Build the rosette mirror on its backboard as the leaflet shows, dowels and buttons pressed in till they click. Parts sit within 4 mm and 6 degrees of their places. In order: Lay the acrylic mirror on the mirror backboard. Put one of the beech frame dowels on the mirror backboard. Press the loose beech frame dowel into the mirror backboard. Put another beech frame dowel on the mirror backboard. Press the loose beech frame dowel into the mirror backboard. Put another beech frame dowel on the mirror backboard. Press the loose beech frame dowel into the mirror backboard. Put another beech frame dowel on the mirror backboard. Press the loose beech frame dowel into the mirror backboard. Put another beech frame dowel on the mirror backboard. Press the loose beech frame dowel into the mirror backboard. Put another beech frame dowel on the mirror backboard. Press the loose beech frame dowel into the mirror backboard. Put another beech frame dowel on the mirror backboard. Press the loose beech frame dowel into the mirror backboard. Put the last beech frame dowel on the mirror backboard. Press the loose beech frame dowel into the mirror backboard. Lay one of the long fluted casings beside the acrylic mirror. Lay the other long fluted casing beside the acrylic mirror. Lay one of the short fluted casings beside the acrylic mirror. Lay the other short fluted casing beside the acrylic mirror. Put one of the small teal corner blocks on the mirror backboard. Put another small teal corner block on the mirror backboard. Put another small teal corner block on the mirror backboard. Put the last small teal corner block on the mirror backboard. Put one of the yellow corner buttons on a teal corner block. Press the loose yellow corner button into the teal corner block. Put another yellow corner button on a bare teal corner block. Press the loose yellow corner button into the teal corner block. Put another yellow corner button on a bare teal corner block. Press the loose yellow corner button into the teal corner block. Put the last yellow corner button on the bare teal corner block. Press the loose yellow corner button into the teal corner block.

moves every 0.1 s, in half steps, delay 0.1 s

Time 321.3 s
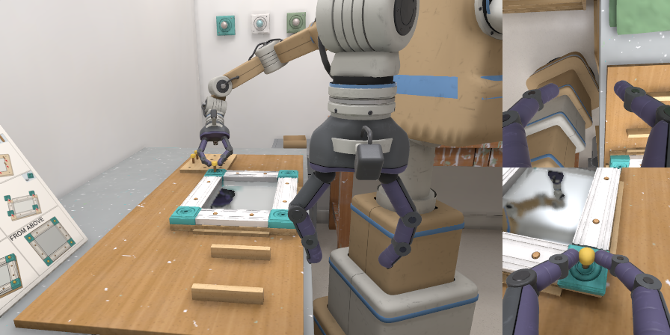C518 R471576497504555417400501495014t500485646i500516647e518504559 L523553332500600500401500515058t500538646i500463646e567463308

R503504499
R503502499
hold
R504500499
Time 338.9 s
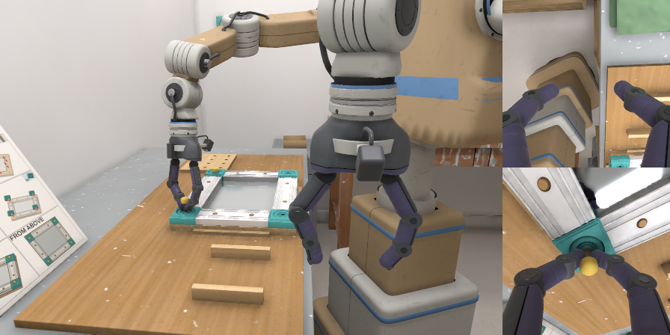C518 R461578428497598483578492438003t500492646i500511646e494490481 L524553332500600500401500515058t500538646i500463646e568463308

Rt500499500i500501500
Rt500496500i500503500
Rt500493500i500505499
Rt500487500i500509499
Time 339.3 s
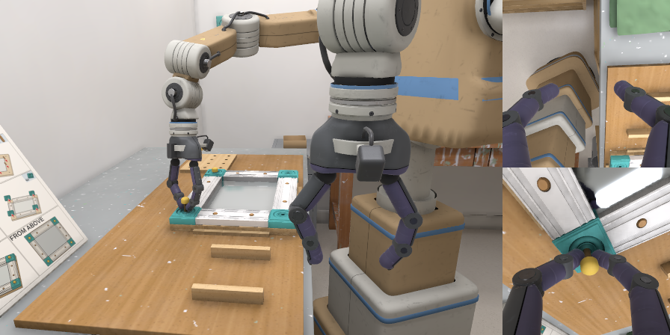C518 R461578428497598483578492438009t500488646i500514647e494490481 L524553332500600500401500515058t500538646i500463646e568463308

R503498503t500487500i500506500
Rt500489500
Rt500492500
Rt500495501
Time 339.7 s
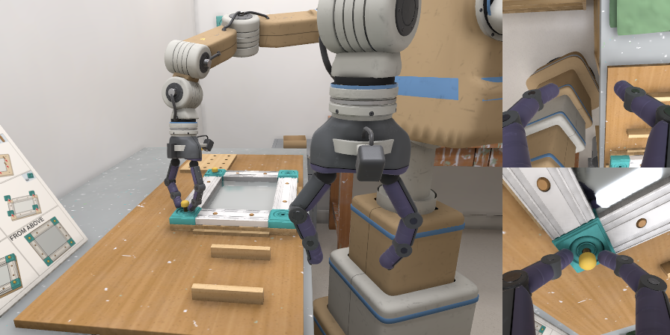C518 R461578428497598483578492438026t500477645i500520647e494490481 L524553332500600500401500515058t500538646i500463646e568463308

Rt500497501
Rt500499501
Rt500500501
R503498503
R503490503501500503500t500501501
R506482502505500506500t500501501
